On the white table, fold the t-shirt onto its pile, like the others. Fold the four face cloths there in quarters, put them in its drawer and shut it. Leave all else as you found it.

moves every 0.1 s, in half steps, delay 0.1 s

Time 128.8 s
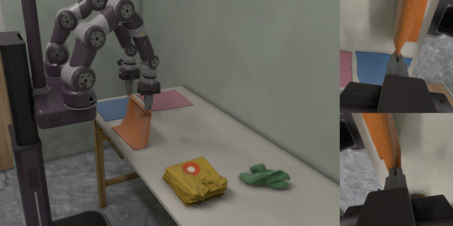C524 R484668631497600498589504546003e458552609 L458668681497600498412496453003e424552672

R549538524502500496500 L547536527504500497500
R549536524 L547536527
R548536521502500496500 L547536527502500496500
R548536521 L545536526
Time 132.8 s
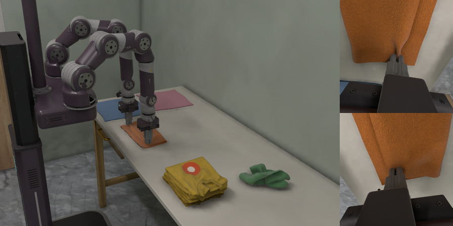C524 R482710628500600500588500548003e472584620 L454710678501600500412500452003e441584675

hold
R494500494500500500510 L495500497502500501510
R490500493498500499519 L489500494502500501519
R490500490 L487500495
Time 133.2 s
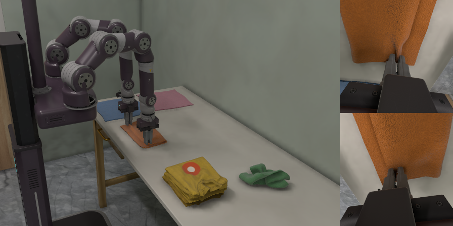C524 R481710628500600500588500548022e472584620 L453710677500600500412500452022e442583675

R489500492500500500511 L488498493500500500511
R488498493 L488498493
R489498494500500500511 L489498494500500500510
R489498494e502500501 L489498494e491500495
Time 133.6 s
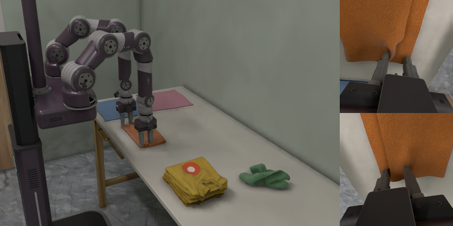C524 R479710626500600500588500548044e471583620 L451709676501600500412501452043e441583674

R489498494 L488498493e489502494
R491498495
hold
hold
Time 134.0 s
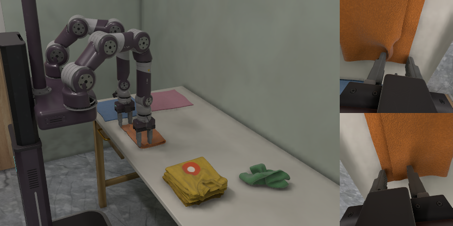C524 R477709625500600500588500548044e471583620 L450709676501600500412501452043e440583673

hold
hold
R504500502500500500493 L502500501500500500494
R507502504500500500490 L507502504500500500488
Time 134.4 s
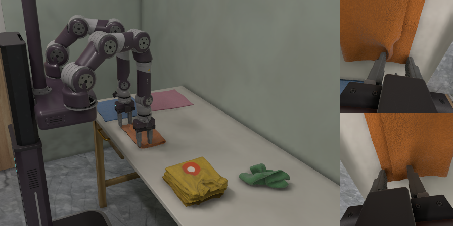C524 R477710626500600500588500548044e471583620 L450709676500600500412500452043e440583673

R507502504500500500490 L509502505
R507500504500500500491 L507500504500500500494
R507498504 L505498503
R505498503500500500493 L505500503500500500494
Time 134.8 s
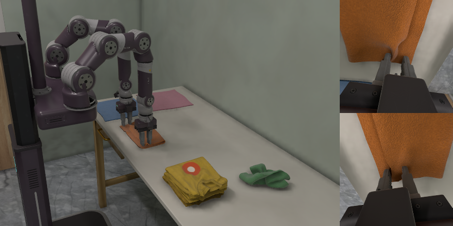C524 R479710627500600500588500548026e472584620 L452709677500600500412500452025e440583674

R505500503 L505500503
R505500503500500500493 L504500505500500500493
R505500503 L504500505
R505500503500500500496 L505500503500500500496
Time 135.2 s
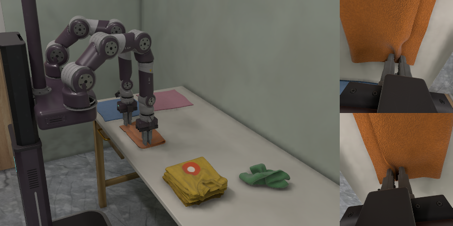C524 R481710627500600500588500548013e472584620 L453710677500600500412500452012e440584674

L504498502
R502498501 L502498501
R502498501 L502500501
R500500500501500498497
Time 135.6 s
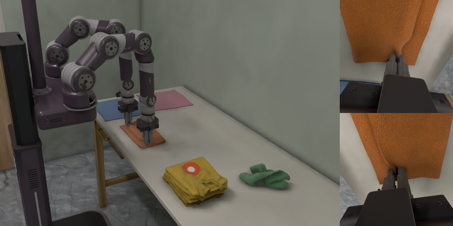C524 R481710628500600500587500548010e472584620 L454709678500600500412500452006e441584675

R498500499
L498498499500500500495
hold
hold
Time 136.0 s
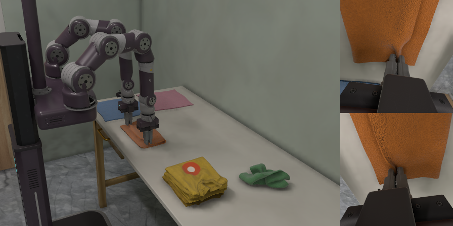C524 R481710628500600500587500549007e472584620 L454709678500600500412500452003e441584675

hold
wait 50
R502492501e508494506 L502492501e491498500
R504484502e506488506 L504486502
R504480502e502484501 L503480504e496494500
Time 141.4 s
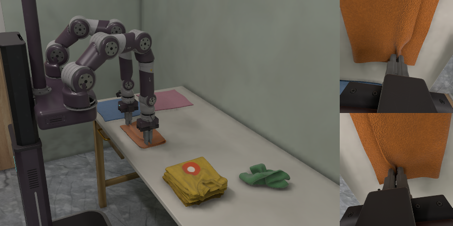C524 R482709628500600500587500549007e473583621 L454709678500600500412500452003e440583674

R502480501 L501478503
R498480499500500500490 L496480498
R494484494 L491484495
R487490491 L486490492
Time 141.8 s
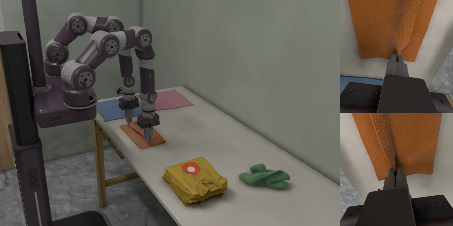C524 R482705628500600500587500548005e472579620 L454705678500600500412500452003e438579674

R482496486 L481496490
R482502486 L479504489
R482508486 L482508488
R487512491 L484512492
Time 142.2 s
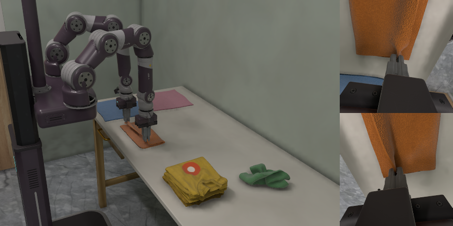C524 R479705626500600500587500548005e472578620 L451704676500600500412500452003e437579673

R490514493 L488514493
R492514494 L491516495e499518497
R494512494e506512506 L495514497e492516498
R495506497e508508506 L496506500
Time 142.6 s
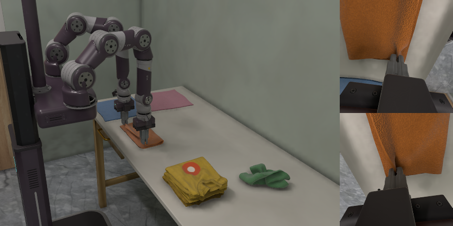C524 R477708625500600500588500548005e472581620 L449708675500600500412500452003e438581672

Re505504503
hold
hold
R496498495500500500510 L495498497500500500510
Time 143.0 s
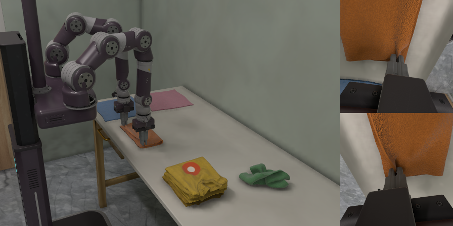C524 R477709624500600500587500549005e472582621 L449709675500600500412500452003e437583672

R492498494500500500518 L491496495500500500519
R489498494 L491496495e494498494
R489496494500500500511e499500502 L491496495500500500511e487500495
R491496495 L489496494e489500494
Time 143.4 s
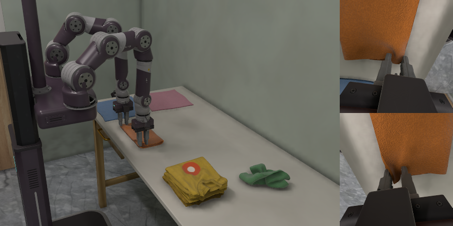C524 R476709624500600500587500548023e472582621 L448708674500600500413500452022e436582672

R491496495500500500511 L491496495500500500511e492498494
R489496494e500500500 L489498494e491500495
R493492496 L493494496e491496495
R505478503 L504478502e489484499
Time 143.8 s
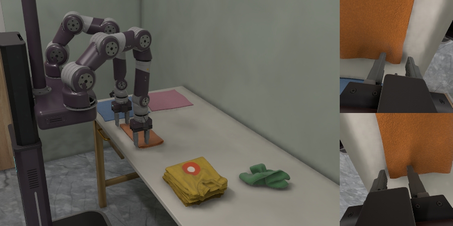C524 R474708623500600500588500548045e472581621 L446708673500600500413500452044e434582671

R518464509 L515462510
R524454515 L519456515
R524454515 L518456517
R526454514 L521454516
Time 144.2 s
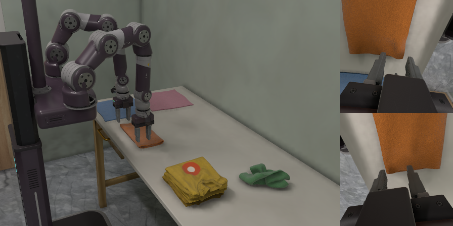C524 R477701624500600500587500549045e471575620 L448701675500600500413500452044e431576671

R525456513 L519458515
R513472509 L511474508
hold
hold
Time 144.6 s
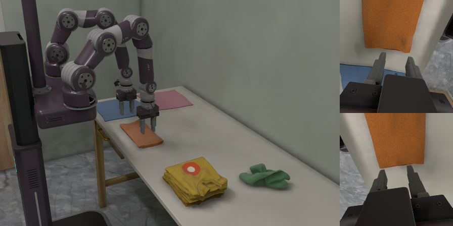C524 R482693627500600500588500548045e469568617 L452693678500600500412500452044e429571672

hold
hold
R498502499500514500500 L495494509
R500506500500530500500 L493490517
R499508502500536500500 L493490521
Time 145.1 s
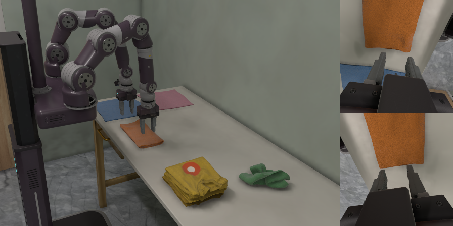C524 R482694627500600500591500542045e470569617 L452693679500600500413500452044e428570673

R499508502500536500500 L493490521
R497510501500536500500 L492490523
R497510501500534500500 L493490521
R497508501500534500500 L491490520
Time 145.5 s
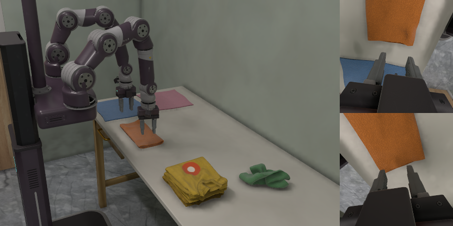C524 R482696628500600500598500520045e470570618 L451691684500600500413500452044e427569676

R499506502500534500500 L491490520
R499508502501536498500 L490490522
R499508502501536498500 L491490520
R497508501500534500500 L493490521
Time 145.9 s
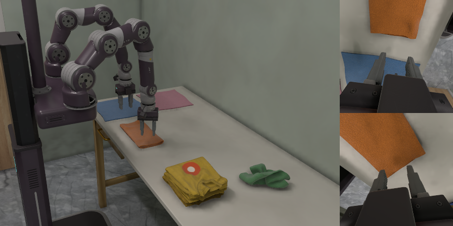C524 R482698628500600500600500491045e471573619 L449689689500600500413500452044e425567679

R497508501500534500500 L493490521
R497508501500534500500 L493490521
R499508502500536500500 L493488521
R500508500500536500500 L493488521
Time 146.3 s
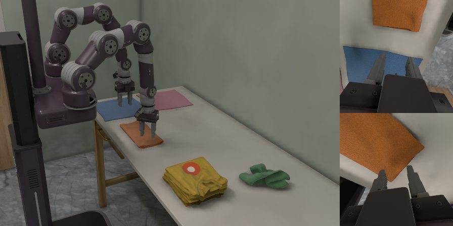C524 R481700629500600500594500466045e471575620 L448687694500600500412500452044e423566682

R500508500500534500500 L491490520
R497508501500534500500 L491492520
R497508501501536498500 L491490520
R499508502501536498500 L493490521
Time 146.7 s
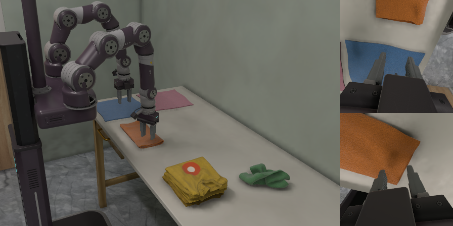C524 R481702629500600499582500442045e471577621 L447685698500600500412500452044e421565685

R499508502502534501500e497512496 L493490521e498498508
R497510501502534501500 L493490521
R500508500500534500500 L491490520
R500506500500534500500 L491488520
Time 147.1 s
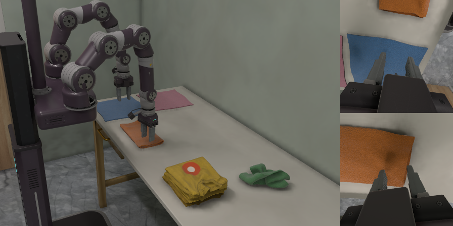C524 R481705630500600500564500423045e471579621 L445684703500600500412500452044e419563687

R497508501500532500500 L491490520
R497510501500522500500 L490490519
R500510500 L490492519
R498512499 L488492518
